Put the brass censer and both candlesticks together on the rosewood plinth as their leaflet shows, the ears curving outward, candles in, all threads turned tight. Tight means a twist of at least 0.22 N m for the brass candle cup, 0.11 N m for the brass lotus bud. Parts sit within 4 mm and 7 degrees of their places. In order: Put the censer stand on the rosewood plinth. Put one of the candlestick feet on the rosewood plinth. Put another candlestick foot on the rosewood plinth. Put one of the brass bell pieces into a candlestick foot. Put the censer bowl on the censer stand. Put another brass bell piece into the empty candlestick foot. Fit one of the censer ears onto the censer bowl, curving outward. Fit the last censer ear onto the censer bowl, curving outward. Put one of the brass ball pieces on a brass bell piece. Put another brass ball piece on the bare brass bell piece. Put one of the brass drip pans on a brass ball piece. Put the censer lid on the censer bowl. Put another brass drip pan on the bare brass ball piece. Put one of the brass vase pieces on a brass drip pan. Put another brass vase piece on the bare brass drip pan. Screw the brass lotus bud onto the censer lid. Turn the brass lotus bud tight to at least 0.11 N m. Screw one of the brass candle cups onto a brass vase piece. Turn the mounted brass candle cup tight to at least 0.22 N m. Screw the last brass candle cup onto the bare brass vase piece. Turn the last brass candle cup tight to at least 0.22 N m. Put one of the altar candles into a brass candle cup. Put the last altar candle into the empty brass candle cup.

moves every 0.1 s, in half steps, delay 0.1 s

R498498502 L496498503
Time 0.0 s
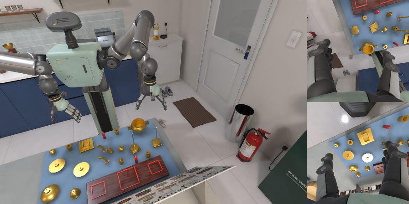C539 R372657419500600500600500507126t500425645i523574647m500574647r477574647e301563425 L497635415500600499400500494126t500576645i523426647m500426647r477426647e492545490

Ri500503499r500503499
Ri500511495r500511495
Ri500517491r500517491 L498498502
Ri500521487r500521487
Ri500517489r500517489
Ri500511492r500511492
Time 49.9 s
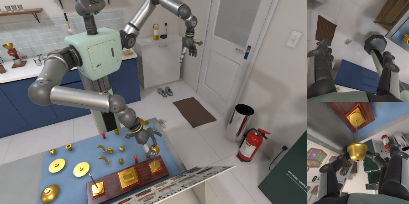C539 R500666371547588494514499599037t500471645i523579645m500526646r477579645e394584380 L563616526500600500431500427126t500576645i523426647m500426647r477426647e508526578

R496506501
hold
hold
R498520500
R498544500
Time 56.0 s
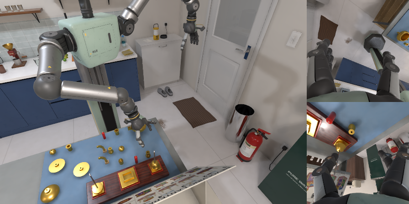C539 R488678404535593487537499593103t500439645i523601631m500559647r477601631e401581384 L563593526500600500431500427126t500576645i523426647m500426647r477426647e508504578

R462520594504520507500e544524524
R462518594504520507500e551522528
R463520598504518507500
R464520593504518507500
R464520591504518507500
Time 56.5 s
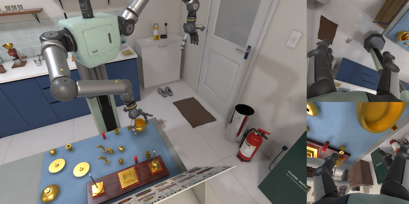C539 R479684428528595484551499586103t500439645i523601631m500560647r477601631e410587389 L563593526500600500431500427126t500576645i523426647m500426647r477426647e507504578

R468518580504516507500e549524539
R474514563503514505500e548500533
R485506534e533488520
Re514492507
hold
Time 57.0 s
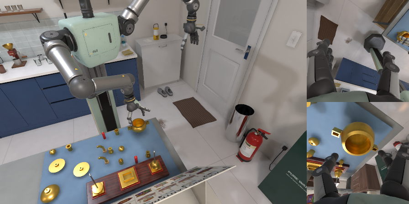C539 R472688446521596484562500579103t500439645i523601631m500560647r477601631e423591399 L563593526500600499431500427126t500576645i523426647m500426647r477426647e508503578

hold
hold
hold
R496520503500502500500
R496540503
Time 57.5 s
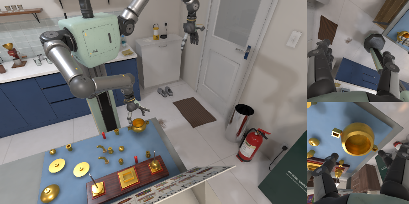C539 R472688446521597484562500579103t500439645i523601631m500560647r477601631e423592399 L563593526500600500431500427126t500576645i523426647m500426647r477426647e508503578

R496542503
R498532500
R496516501
R496506499
hold
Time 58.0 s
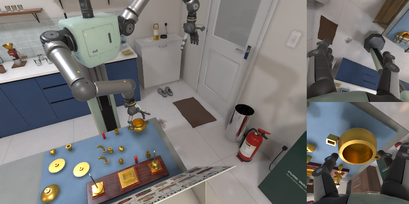C539 R472697446520597484562500578103t500439645i523601631m500560647r477601631e422596400 L563593526500600500431500427126t500576645i523426647m500426647r477426647e508503578

hold
Rt500502500i500502498m500499500r500502498
R498498500502498500500t500505500m500496500
hold
R496496501i500502498m500496500
Rt500502500m500496500
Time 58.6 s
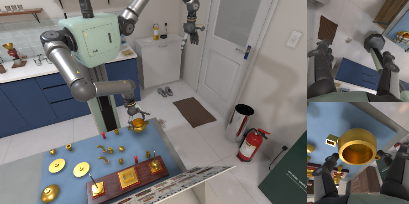C539 R472697446521597485562499579097t500442645i523601631m500557647r477600631e421596400 L563593526500600499431500427126t500576645i523426647m500426647r477426647e508503578

Rt500502500m500496500
Rt500502500m500495500
R498500500500498498500t500503500m500495500
Rt500503500m500495500
Rt500499500m500495500
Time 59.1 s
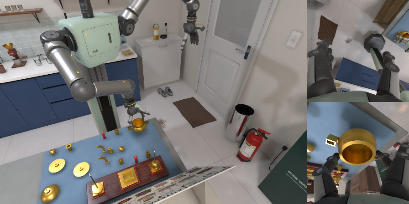C539 R472697447521596485561499579088t500445645i523600632m500550647r477600631e421596400 L563593526500600499431500427126t500576645i523426647m500426647r477426647e508503578

Rt500509501i500501499m500485500r500501499
Rt500521500i500498501m500469497r500498502
Rt500531498i500495504m500456491r500495504
Ri500494505r500493505
R498498498500498500500t500532496i500496503m500456489r500493505
R498498500i500497502r500493505
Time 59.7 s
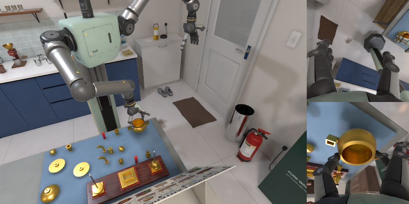C539 R472697446521597485561499579083t500446645i523593638m500547647r477594636e421596400 L563593526500600500431500427126t500576645i523426647m500426647r477426647e508503578

Ri500497502r500493504
Ri500497502r500493504
R498494502
R498488502t500531497i500497501r500494503
R498470500
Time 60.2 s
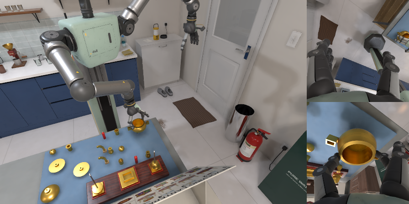C539 R472697446521597485560499580083t500447645i523589640m500548647r477585642e421596400 L563593526500600500431500427126t500576645i523426647m500426647r477426647e508504578

R497450495i500498501r500494503e504468489
R495436477i500494503e496454478
R492428453
R488444423
R485466401i500496502r500499500
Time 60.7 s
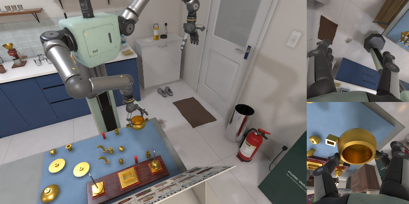C539 R471684440522596485560499580083t500447645i523582643m500548647r477579645e415585392 L563593526500600499431500427126t500576645i523426647m500426647r477426647e507503578

R485478391
R486480393500498500500
R486480393e432468467
R486478395e437470474
R487478397e443474479
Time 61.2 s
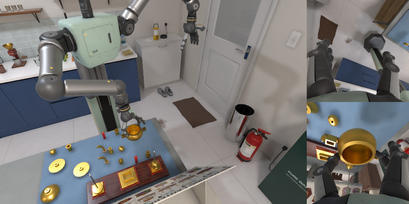C539 R468679410521597486559499581082t500448645i523579645m500547647r477578645e396578381 L563593526500600500431500427126t500576645i523426647m500426647r477426647e508504578

R486478395e448478484
R486478395e452480487
R485478391e459480490
R486478395e470486494
R486478395498498498500e479488496
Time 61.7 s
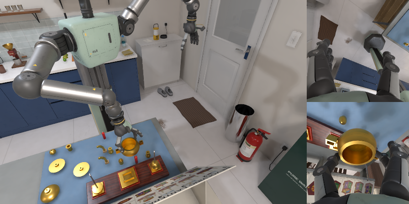C539 R465675381521597485559499581082t500448645i523579645m500547647r477578645e383573378 L563593526500600500431500427126t500576645i523426647m500426647r477426647e507504578

R486484395e485488497
R486498405e496496499
R491520437e511512502
R494538473e519524504
R497528495e515518503
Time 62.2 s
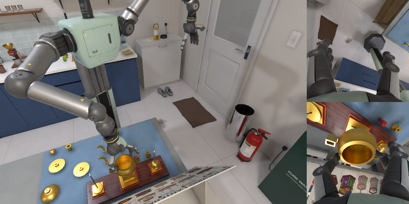C539 R463676358522596485558499581082t500448645i523579645m500547647r477578645e381573378 L563593526500600500431500427126t500576645i523426647m500426647r477426647e507504578

hold
hold
R497490505500500500500
hold
R498494502
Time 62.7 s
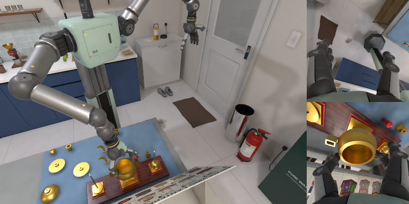C539 R463681357522596485558499581082t500448645i523579645m500547647r477578645e382575378 L563593526500600500431500427126t500576645i523426647m500426647r477426647e507504578

R500502502
R501510504502502498500
R499512504
R497508505
R496506503
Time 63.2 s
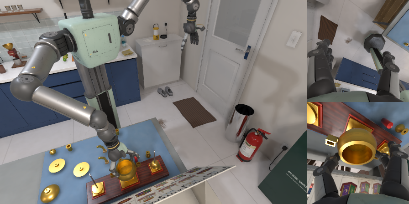C539 R463684357523596486559498581082t500448645i523579645m500547647r477578645e382577378 L563593526500600500431500427126t500576645i523426647m500426647r477426647e507504578

R498506502
hold
hold
hold
hold
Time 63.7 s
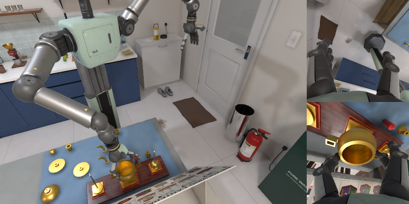C539 R463686357523596486559498581082t500448645i523579645m500547647r477578645e383578379 L563593526500600500431500427126t500576645i523426647m500426647r477426647e507504578

hold
hold
R496492503
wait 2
R498502502
R498510502
R497506505
hold
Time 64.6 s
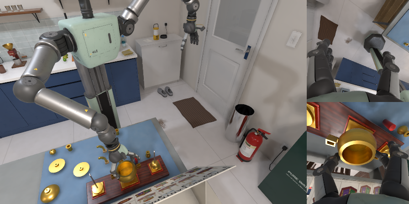C539 R463688357523596486559498581082t500448645i523579645m500547647r477578645e383579379 L563593526500600500431500427126t500576645i523426647m500426647r477426647e507504578

hold
R498498502t500523498i500499500m500466494
Rt500508500m500488500
R496498503500502500500t500499500i500501500m500500501
Ri500501500m500501500
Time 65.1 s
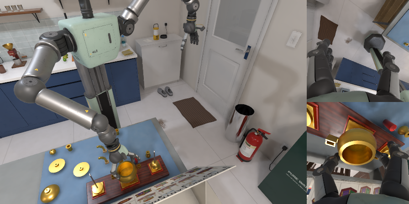C539 R464688358523596486559498581083t500447645i523578645m500548647r477578645e384579379 L563593526500600500431500427126t500576645i523426647m500426647r477426647e507504578

hold
Rt500500501m500501500
Rt500498501m500502500
R496494503t500493501i500508496m500508500r500508496
R493480506t500491500i500513492m500510500r500514493
R487464505i500517489m500507499r500514492
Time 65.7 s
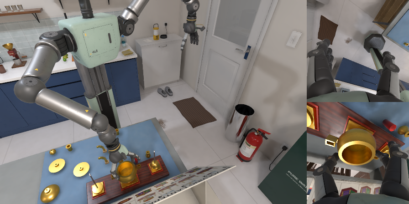C539 R463688358523596486560498580092t500442646i523580644m500552647r477579644e383579379 L563593526500600500431500427126t500576645i523426647m500426647r477426647e507504578

R472456494500502498500t500497499i500515489r500513491
R456454483498504498500t500500499i500511492r500512491
R452458475497504496500t500502499i500507494
R454464477499504496500r500506495e456476497
R472480485t500502500i500502498
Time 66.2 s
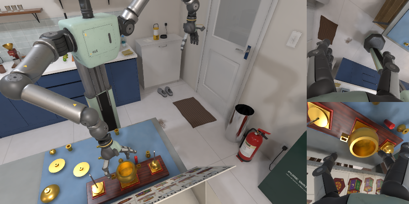C539 R454677354524596483562498579104t500437645i523601631m500559646r477601631e370572377 L563593526500600500431500427126t500576645i523426647m500426647r477426647e507504578

R491492496
hold
hold
hold
hold
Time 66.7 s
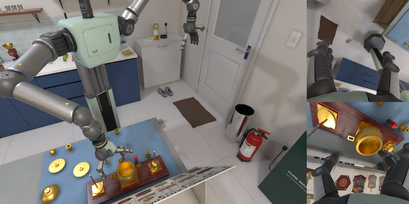C539 R452675353524596484562498578103t500439645i523602629m500559646r477602629e369571377 L563593526500600500431500427126t500576645i523426647m500426647r477426647e507504578

hold
R496500501
hold
hold
hold
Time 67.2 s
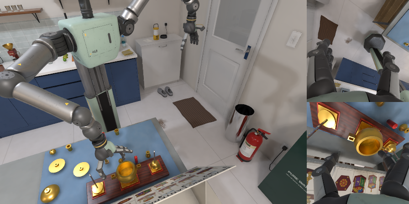C539 R452675353524596484562498578103t500439645i523602629m500559646r477602629e369572377 L563593526500600500431500427126t500576645i523426647m500426647r477426647e507504578

R493472506t500503500m500496500
R486446511t500507500m500492500
R479422515t500510500m500489500
R473410516t500510500m500488500
R466404513500502500500t500508500m500488500
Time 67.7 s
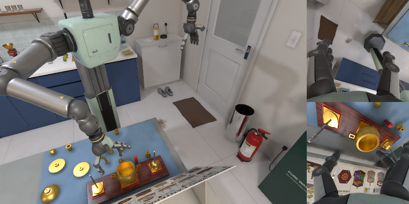C539 R450665354525596483562498578091t500444645i523602629m500552646r477602629e364567377 L563593526500600500431500427126t500576645i523426647m500426647r477426647e507504578

R455414507t500506500m500489500
R434452489498504498500t500506500m500495500
R416492469495508497500t500507500m500495500e423496520
R409524458495508497500t500509500m500496500
R411536455497508495500t500509500
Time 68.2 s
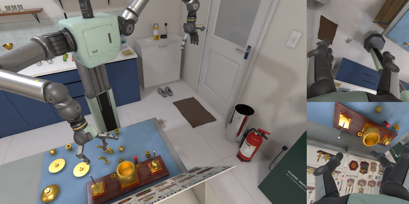C539 R435649353525595480565498576069t500453645i523602629m500540646r477602629e346562381 L563593526500600499431500427126t500576645i523426647m500426647r477426647e508504578

R411544455497508495500t500502500i500499501m500493500r500500501
R415540454495508495500t500510499i500496503m500481497r500497503
R415542454493510497500t500502500i500501500m500501500r500501500
R415540456493510497500t500502500m500505501
R416540458495508495500r500501499
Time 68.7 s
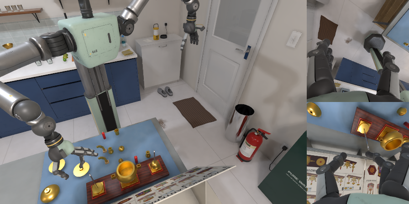C539 R410661338527593474571499570048t500463645i523602630m500529646r477602629e327567389 L563593526500600500431500427126t500576645i523426647m500426647r477426647e508504578

R413542455495508495500
R411542455493508495500r500502498
R413540457493510495500
R415540456495510497500
R420544458495508497500
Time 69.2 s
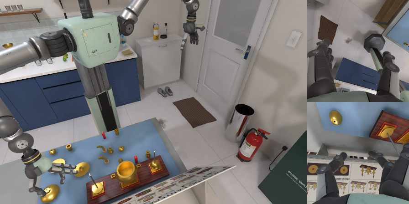C539 R387673326529590467577499564055t500462645i523603629m500535647r477601631e319569394 L563593526500600500431500427126t500576645i523426647m500426647r477426647e508504578

R429560464495506497500
R443574471495506497500
R464588483496504499500e543526473
R484592493
R498578498
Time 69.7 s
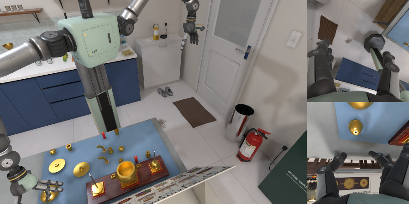C539 R372693317529588463580499560055t500462645i523603629m500535647r477601631e327575390 L563593526500600500431500427126t500576645i523426647m500426647r477426647e508504578

R499562504r500502498
R499534504
hold
hold
hold
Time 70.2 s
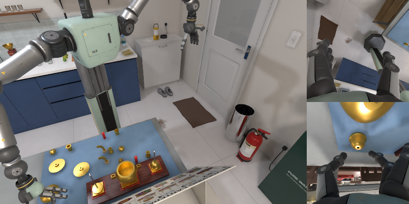C539 R372704317529588463580499560055t500462645i523603629m500535647r477601631e332580388 L563593526500600500431500427126t500576645i523426647m500426647r477426647e508504578

hold
hold
R504498501
hold
R502496502
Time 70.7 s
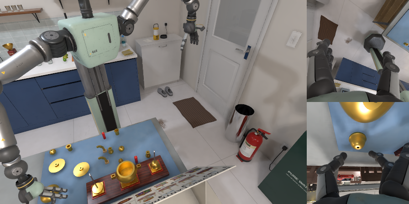C539 R372704317529588463580499560055t500462645i523603629m500535647r477601631e332580387 L563593526500600500431500427126t500576645i523426647m500426647r477426647e508504578

hold
hold
hold
R499522504
R499544504
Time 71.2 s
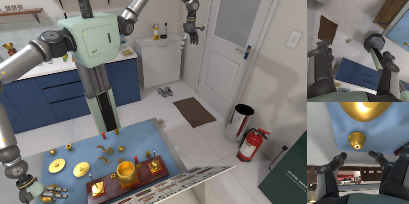C539 R372706317529588463580499560055t500462645i523603629m500535647r477601631e334581387 L563593526500600500431500427126t500576645i523426647m500426647r477426647e508504578

R499546504
R499534504
R499518504
hold
hold
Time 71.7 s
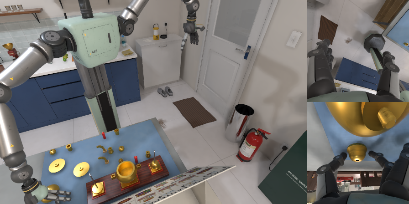C539 R372714317529588463580499560055t500462645i523603629m500535647r477601631e338587387 L563593526500600500431500427126t500576645i523426647m500426647r477426647e508504578

hold
hold
hold
Rt500504500m500496500r500502498
R498498500t500505500m500495500
Rt500505500m500495500
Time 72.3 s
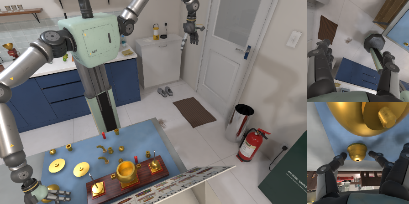C539 R372714317529588463580499560053t500464645i523603629m500534647r477600631e338587387 L563593526500600500431500427126t500576645i523426647m500426647r477426647e508504578

Rt500505500m500495500
Rt500505500m500494500
Rt500505500m500494500
Rt500505500m500499500
Rt500503499i500499501m500495498
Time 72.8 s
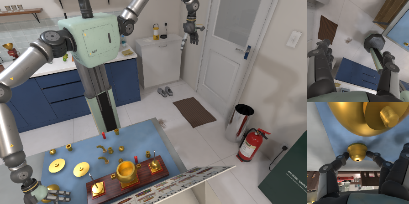C539 R372714317529588463580499560041t500470645i523603629m500528647r477600631e338587387 L563593526500600500431500427126t500576645i523426647m500426647r477426647e508504578

Rt500508498i500496504m500487496r500500499
Rt500513496i500494505m500478493r500497503
Rt500515496i500494505m500477493r500494505
R498498502498498500500i500494505m500476492r500494505
R498494502t500516495i500494505r500494504
R499490504i500494505m500476492r500495503
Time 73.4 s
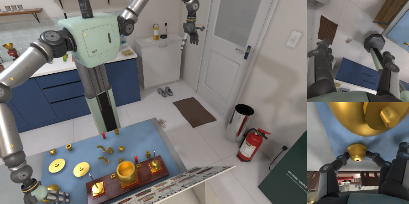C539 R372714317529588463579500561038t500471645i523596635m500526646r477594637e338587387 L563593526500600500431500427126t500576645i523426647m500426647r477426647e508504578

R503474504i500494504r500496503
R509458504500498498500t500516495m500475491r500494504
R528444515500488498500i500497502
R548436525500480500500i500496503r500499501
R563430530500474500500r500500499
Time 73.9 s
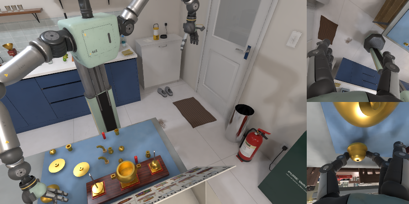C539 R374707318531588463577499563037t500471645i523589640m500526646r477586642e333582387 L563593526500600500431500427126t500576645i523426647m500426647r477426647e508504578

R568428533500472500500i500498501r500501499
R568426533500470500500i500502499
R570424532502470500500r500496502
R570424532502470500500
R568428533500472500500
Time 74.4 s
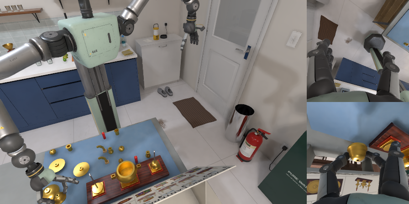C539 R394686327539588474556500583037t500471645i523587642m500526646r477585642e326572390 L563593526500600500431500427126t500576645i523426647m500426647r477426647e508504578

R570426532500472500500r500496502
R570426532500472500500
R570426532500472500500
R570426532500470500500
R570430532502470500500e527482484
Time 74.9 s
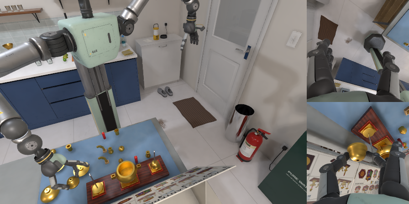C539 R413666336545588484532500595037t500471645i523588641m500526646r477580644e328568389 L563593526500600500431500427126t500576645i523426647m500426647r477426647e508504578

R566444531502472500500e535482480
R548484523500480500500
R523524514500490500500
R508526507
R501510504
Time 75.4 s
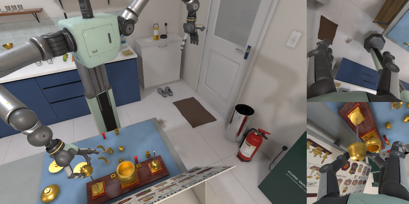C539 R426660342547588493515500599037t500471645i523588641m500526646r477580644e334567385 L563593526500600500431500427126t500576645i523426647m500426647r477426647e508504578

hold
hold
R498496502
hold
R500502500
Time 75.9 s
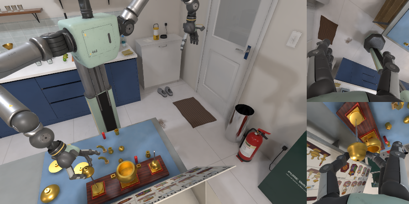C539 R426662342547588493514500599037t500471645i523588641m500526646r477580644e334567385 L563593526500600500431500427126t500576645i523426647m500426647r477426647e508504578

R502510500502498500500
R500514502
R500512502
R498512502
R498510502
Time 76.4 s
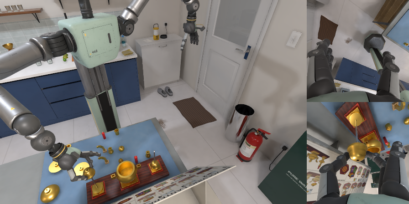C539 R427665342547588495514499599037t500471645i523588641m500526646r477580644e336568384 L563593526500600500431500427126t500576645i523426647m500426647r477426647e508504578

R498508502
hold
hold
hold
hold
hold
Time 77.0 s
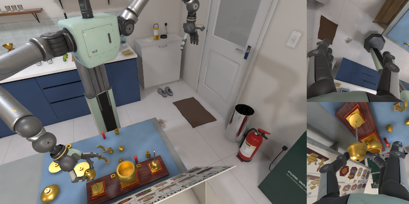C539 R426667342547588495514499599037t500471645i523588641m500526646r477580644e337568384 L563593526500600500431500427126t500576645i523426647m500426647r477426647e508504578

R496496503
hold
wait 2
R499520504
R499544504
R498566502
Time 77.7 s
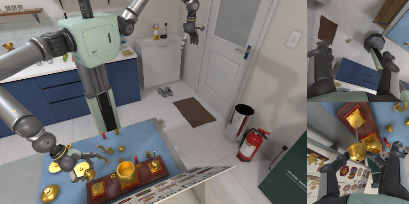C539 R426671342547588495514499599037t500471645i523588641m500526646r477580644e338570384 L563593526500600500431500427126t500576645i523426647m500426647r477426647e508504578

R498578500
R498586500
R498584502500500500500
R499576504e542534493
R498560502e540528494
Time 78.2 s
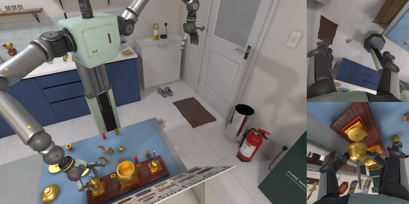C539 R426691342547588495514498599037t500471645i523588641m500526646r477580645e346578382 L563593526500600500431500427126t500576645i523426647m500426647r477426647e508504578

R498540502
R498526502
R498512502
hold
hold
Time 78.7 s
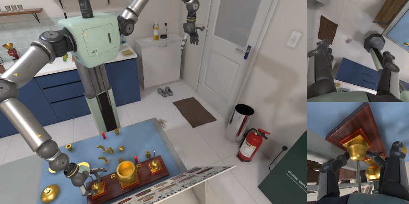C539 R426702342547588495514498599037t500471645i523588641m500526646r477580645e351583381 L563593526500600500431500427126t500576645i523426647m500426647r477426647e508503578

hold
Rt500508498i500501500m500487497r500499500
Rt500501500m500499500r500501500
Rt500499500m500501500r500501500
hold
R498498502500498500500t500499500m500500499r500499500
R498496500t500499500
